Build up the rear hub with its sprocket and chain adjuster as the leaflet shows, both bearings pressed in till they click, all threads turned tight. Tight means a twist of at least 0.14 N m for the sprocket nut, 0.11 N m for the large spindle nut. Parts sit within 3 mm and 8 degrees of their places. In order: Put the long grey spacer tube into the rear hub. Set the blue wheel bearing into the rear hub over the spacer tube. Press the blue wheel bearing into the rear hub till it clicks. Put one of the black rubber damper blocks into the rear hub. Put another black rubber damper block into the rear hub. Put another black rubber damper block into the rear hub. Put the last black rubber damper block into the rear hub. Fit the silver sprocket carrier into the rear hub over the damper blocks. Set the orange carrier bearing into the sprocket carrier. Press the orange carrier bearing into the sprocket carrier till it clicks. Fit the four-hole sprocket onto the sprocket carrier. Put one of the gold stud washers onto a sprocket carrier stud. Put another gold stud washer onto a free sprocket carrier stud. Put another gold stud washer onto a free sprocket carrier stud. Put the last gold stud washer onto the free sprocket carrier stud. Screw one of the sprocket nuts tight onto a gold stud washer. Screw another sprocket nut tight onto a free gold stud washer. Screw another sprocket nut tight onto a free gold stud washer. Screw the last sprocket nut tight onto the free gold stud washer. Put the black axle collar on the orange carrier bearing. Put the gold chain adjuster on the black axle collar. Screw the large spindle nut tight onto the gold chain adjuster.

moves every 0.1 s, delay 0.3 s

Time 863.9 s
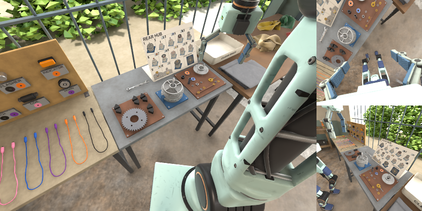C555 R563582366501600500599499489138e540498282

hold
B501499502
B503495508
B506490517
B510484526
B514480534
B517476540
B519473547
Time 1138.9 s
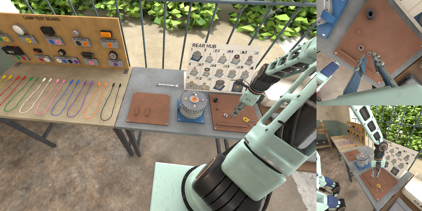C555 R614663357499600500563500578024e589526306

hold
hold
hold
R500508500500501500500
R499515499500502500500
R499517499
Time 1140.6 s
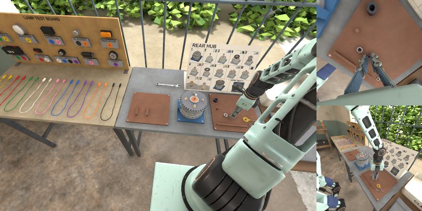C555 R614670357500600500564500577013e590530309

R492475501500494500500
R481464503500488500500
R470459504500482500500
R460456506500477500500
R455455506500472500500
R453457507499470500500
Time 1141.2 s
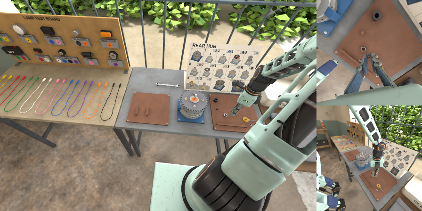C555 R608659358500600500554500584013e584521303

R451459507499468501500
R449462508499467501500
R448464508499466501500
R445468508499466501500
R442473509500467501500
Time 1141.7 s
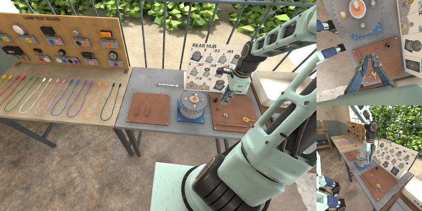C555 R586637361501600500508500600013e572510295

R441484509500470501500e490498502
R441497509500472501500
R454518508500476500500
R470534506500480500500
R485534503500486501500
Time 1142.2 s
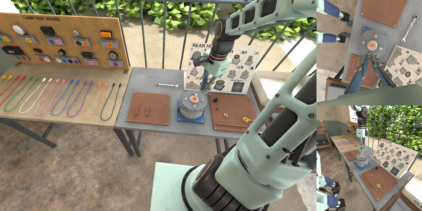C555 R556621366501600500449500586013e563504292

R495525501500492501500
R499512500
R500505499500499501500
R500500500
hold
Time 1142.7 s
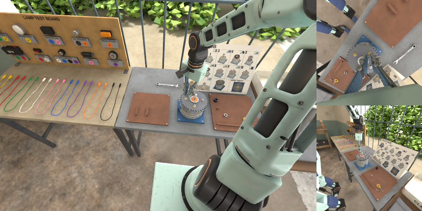C555 R541635368501600499424501565013e564511304

hold
R500500500
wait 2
R500501500
R500503501
R501505502
R501506503
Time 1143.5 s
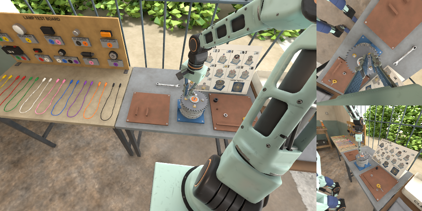C555 R541636368500600500424500564013e564511303

R501506502
R500506501
R500505501
R500505500
R500505500
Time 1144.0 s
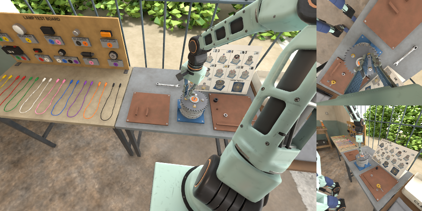C555 R541639369500600500424500564013e565513306

R500506500
R500506500
R500500500
hold
hold
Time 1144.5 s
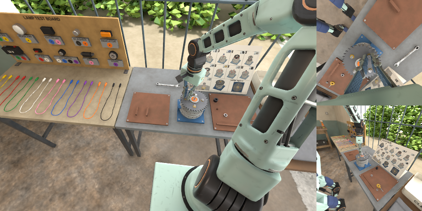C555 R541641370500600500424500564013e565514307

hold
hold
hold
R500500500500524500500
R500500499500549500500
R500500499500558500500
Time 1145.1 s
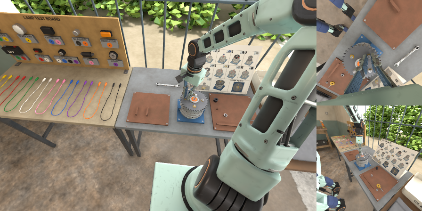C555 R541641369500600500424500564013e565514307

R500500499500558499500
R499500499500559499500
R499500500500558500500
R499500500500558500500
R499500500500559500500
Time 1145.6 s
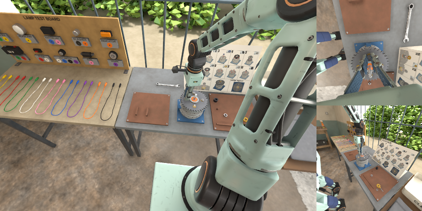C555 R541641369500600500514500599013e556510306

R499500500500558500500
R499500500500558500500
R499500500500559500500
R499500500500558500500
R499500500500558500500
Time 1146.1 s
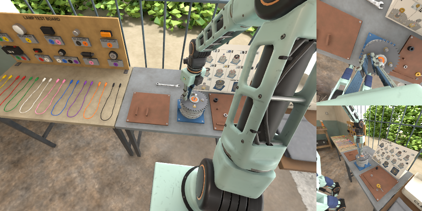C555 R541641369500600500594500534013e547509306

R499501500500558500500
R498501500500559500500
R498501500500559500500
R498501500500559501500
R499501500500558501500
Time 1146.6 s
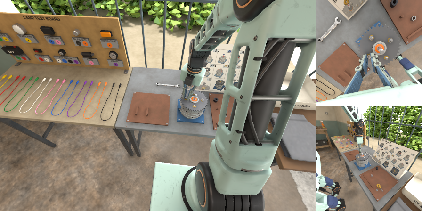C555 R541641369500600500574500432013e538509307

R499501500499558500500
R498501500499558500500
R498501500500558500500
R498501500500559500500
R498501500499558500500
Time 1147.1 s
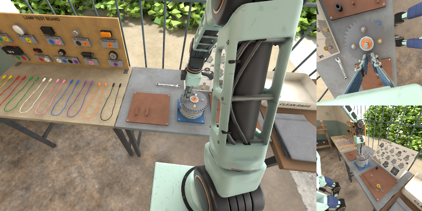C555 R541641369500600500485500401013e532509307

R498501500499558500500
R498501499500558500500
R498501499500554500500
R498501500499534501500
R498501500499512501500
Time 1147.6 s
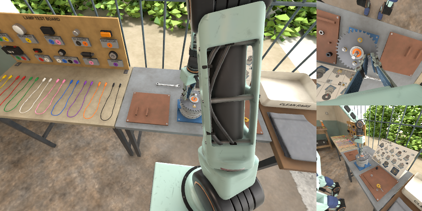C555 R541641370501600500402501479013e520511307

R498501500500502500500
hold
hold
R500500500500500500500
hold
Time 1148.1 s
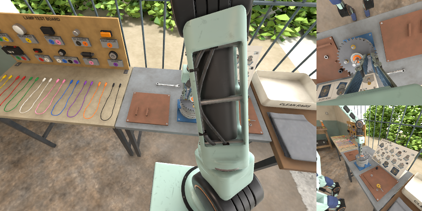C555 R541641370501600500401501510013e518512308

hold
hold
R499500500500500500509
hold
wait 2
R501500500500498500500
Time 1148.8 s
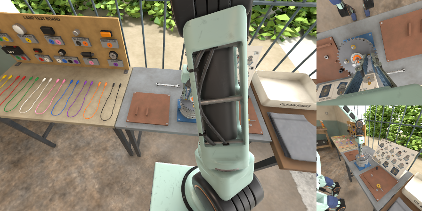C555 R541641370501600500401501511015e517512307

R500500500500478501500
R499500499500455501500
R500499499500443500500
R500499500500440500500
R500500501501440500500
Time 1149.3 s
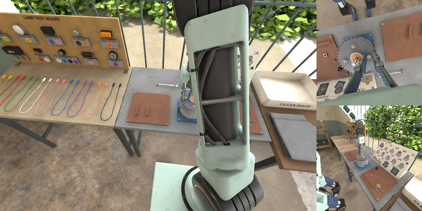C555 R541641370500600500401500488022e521511307

R500500500501440500500
R500499499500440500500
R500500500500440500500
R500500501500440500500
R500500500500440500500
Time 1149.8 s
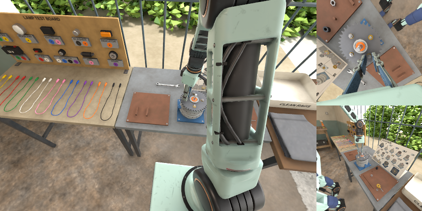C555 R541641369500600500467500406022e530509307

R500500500500440500500
R501500500500440501500
R501500500500440501500
R500500500500440500500
R500500500500440500500
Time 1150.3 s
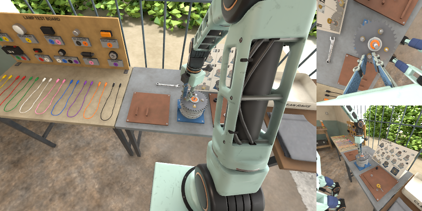C555 R541641369500600500571500429022e538509307

R500500500500440500500
R501500500500440500500
R500500500500441500500
R500500500500440500500
R500500500500439500500
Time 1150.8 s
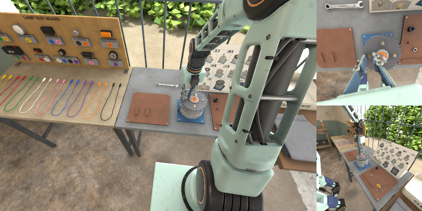C555 R541641369500600500594500533022e546509307

R500500499500440500500e521504500
R500500500500441500500
R501500500500441500500
R500500500500440500500
R500501500499440500500
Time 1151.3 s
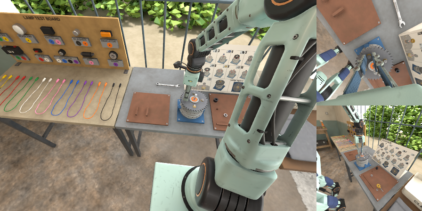C555 R541641369500600500522500598022e554510307

R501501500499440500500
R501501500500440500500
R500501500500442501500
R500501500500461500500
R500500500500484500500
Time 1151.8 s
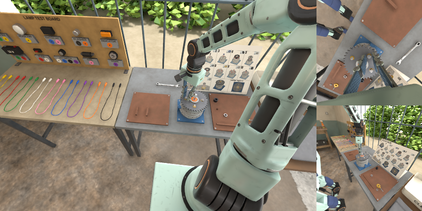C555 R541641369501600500415501553022e567514307

hold
R500500500
hold
hold
R500500500500500500488
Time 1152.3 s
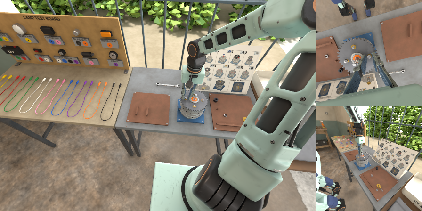C555 R541641369500600500400500509022e570516307

hold
hold
hold
hold
hold
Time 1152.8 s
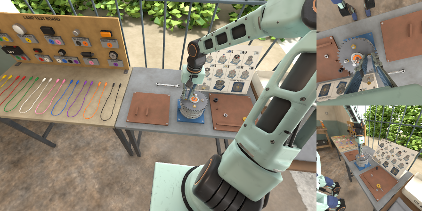C555 R541641369500600500400500509013e570516307

R500500500500510500500
R500500500500533500500
R500500499500551500500
R500500499500558500500
R500500500500560500500
R499500500500560500500
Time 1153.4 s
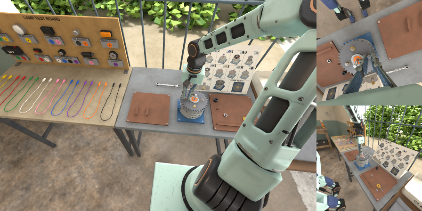C555 R541641369500600500408500540013e566514307

R499500500500560500500
R499500500500560500500
R499500500500560500500
R499500500499559500500
R498500501499559500500
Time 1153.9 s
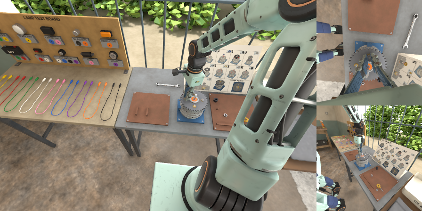C555 R541641369500600500496500600013e555510307

R498500501500560500500
R498500501500560500500
R499500500500560500500
R499500501500560500500
R499500501500559500500
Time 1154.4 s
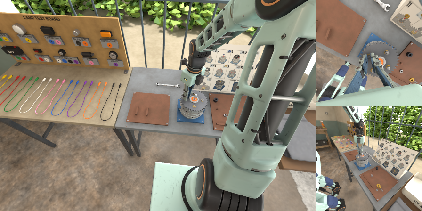C555 R541641369500600500588500547013e546509307

R499500501500560500500
R499500500500560500500
R499501500500560500500
R499501500500559500500
R499501500499560500500
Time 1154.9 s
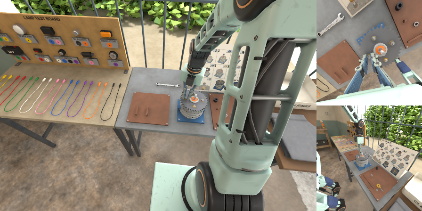C555 R541641369500600500580500441013e538509307

R499501500499560500500
R499501500500560500500
R499501499500560500500
R499501499499560500500
R499501499499560500500
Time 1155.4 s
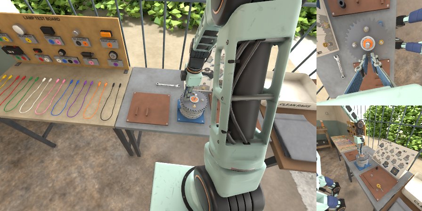C555 R541641369500600500493500400013e531509307

R498501499499560500500
R498501499499560500500
R498501499499550500500
R498501499499527500500
R498501499500509500500
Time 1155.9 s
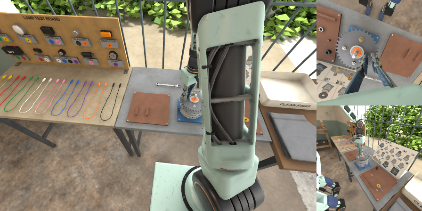C555 R541641370500600500403500474013e519512308

hold
hold
R500500500500500500500
hold
hold
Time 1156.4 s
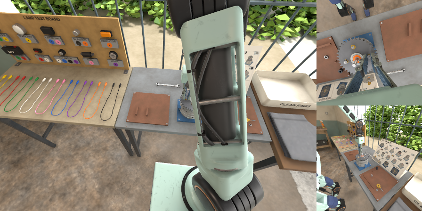C555 R541641370501600501401501510013e517513308

hold
R499500500500499500509
hold
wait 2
R501500500499494500500
R499500499499472501500
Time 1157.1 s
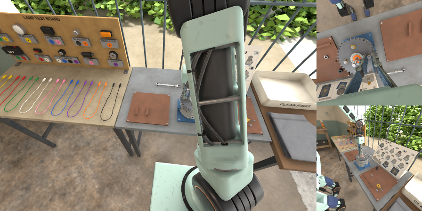C555 R541641370501600501400501510022e517512308

R497500499500451501500
R498499499501442500500
R499499499501440500500
R499500499500439500500
R499500499500440500500
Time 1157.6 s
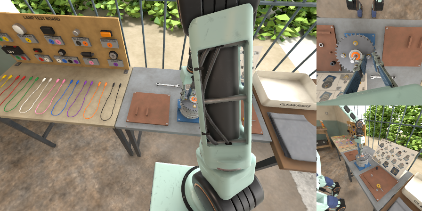C555 R541641369500600500404500471022e520511308

R500500499500441500500
R500500499500440500500
R501500499500440501500
R501499499500440501500
R501499499501440500500
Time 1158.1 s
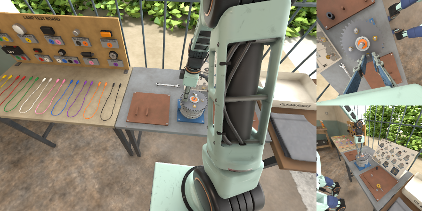C555 R540641369501600500495500400022e531509307

R501500499501440500500
R502500499500440500500
R502500500500440500500
R502500501500440500500
R501500500500440500500
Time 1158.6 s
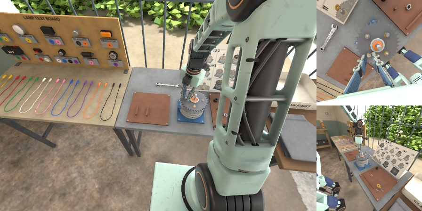C555 R541641368500600500588500452022e540508306

R502500501500440500500
R502500501500440500500
R501500501500440500500
R501500502500440500500
R501500502500440500500
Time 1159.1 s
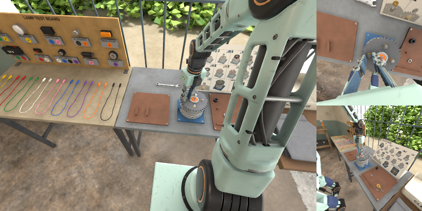C555 R541641369500600500581500559022e548509306

R501501502500440500500e521505502
R500500501500439500500
R500500501500440500500
R499501502500440500500
R499501502500440500500
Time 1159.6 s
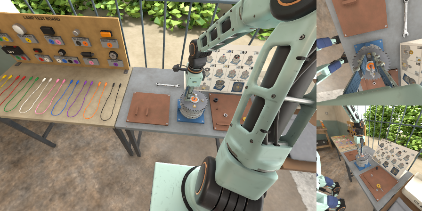C555 R542641369500600500493500600022e556511307

R499501501500440500500
R499501500500446500500
R499500500500468500500
R500500500500489500500
hold
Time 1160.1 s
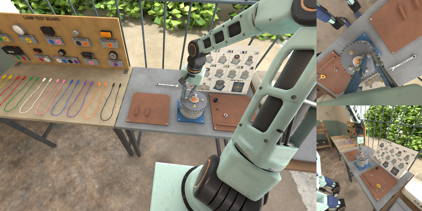C555 R541642370500600500404500527022e568515308

hold
R500500500500501500488
hold
hold
hold
R501500500500506500500
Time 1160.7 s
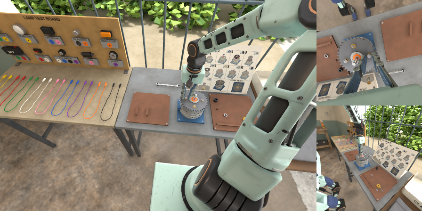C555 R541642370500600500400500509020e569516308

R501500500500527500500
R501500499500548500500
R501501499500557500500
R501500499500559500500
R501500499500560500500
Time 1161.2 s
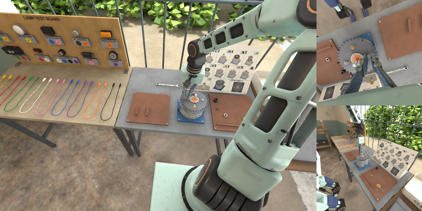C555 R541642370500600500406500535013e566514308

R500500498500560499500
R500500498500559499500
R499500498500559500500
R499500499500558500500
R499501499499558500500
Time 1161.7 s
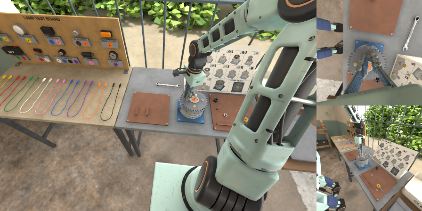C555 R542642369500600500490500600013e555510307

R498501499500559500500
R498501499500559500500
R498501500500560500500
R497501500499560500500
R497501500500559500500
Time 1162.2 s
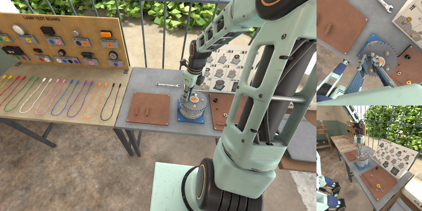C555 R541642369500600500584500554013e546509307

R497501501500559500500
R498501501500560501500
R498501501500559501500
R498501501500559500500
R498501501499559500500
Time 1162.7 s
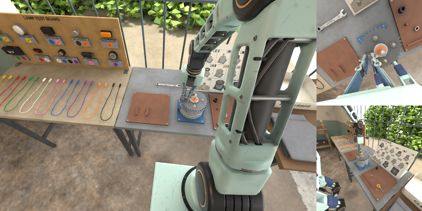C555 R541642369500600500586500449013e537509307

R498501501499559500500
R499501501499560500500
R499501501500560500500
R499501501500559500500
R499501501499558500500
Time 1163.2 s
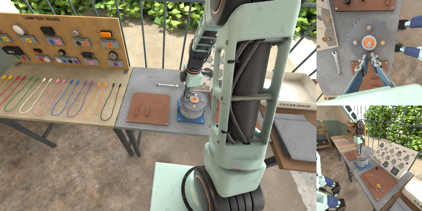C555 R540642369500600500492500400013e528510307

R499501501499554500500
R499501500500532500500
R498501500500511500500
hold
hold
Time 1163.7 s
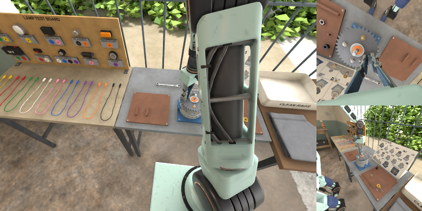C555 R541642370500600500411500455013e521512308

R500500500500500500500
hold
hold
hold
R499500500500499500505
